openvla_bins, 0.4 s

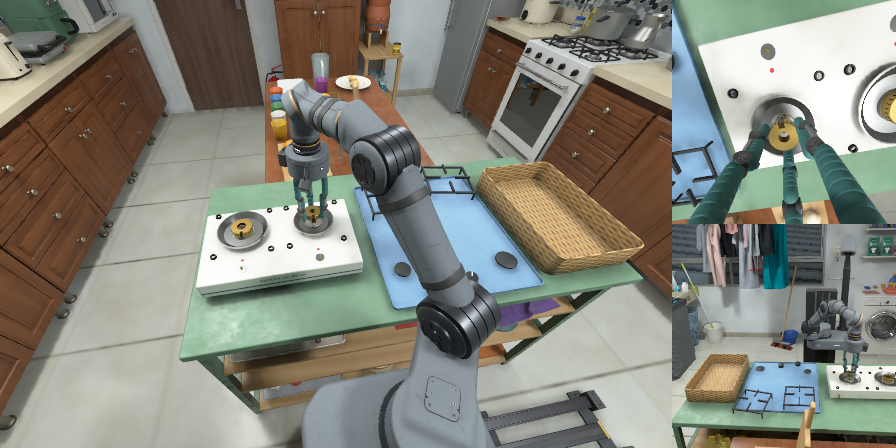R -66 -37 790, 0 69 73, -74 49 -46, 44. Base. Head -10 47. Camera 668, 0 -68 -73

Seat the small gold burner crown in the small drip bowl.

128 139 140 128 125 128 77 128 128 128 128 128
